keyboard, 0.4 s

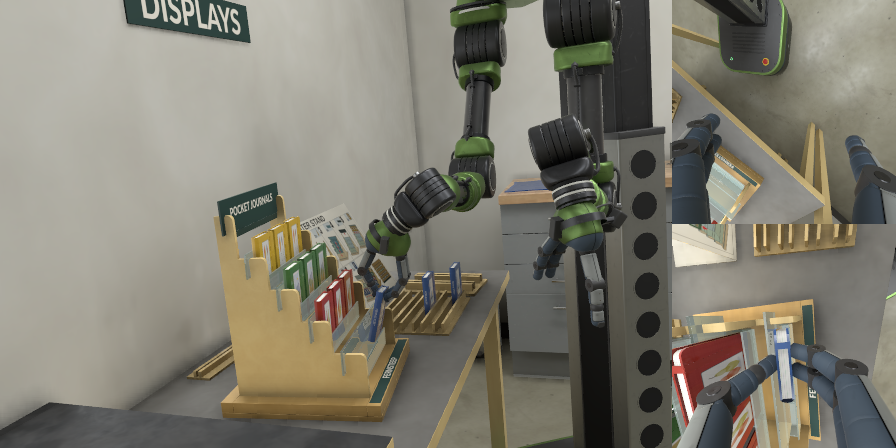R 57 343 1207, -18 96 21, 94 23 -26, 9, tips 0 -13 145, 12 13 146, -12 13 146. L 337 298 925, -5 97 26, 19 26 -95, 126, tips 0 75 145, 12 -74 147, -12 -74 147. Base. Camera 504, -2 16 99, 99 11 0

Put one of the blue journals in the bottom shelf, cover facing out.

R> a6 f9 s2 i3 e1 l1 x9 middle 0 -1 0
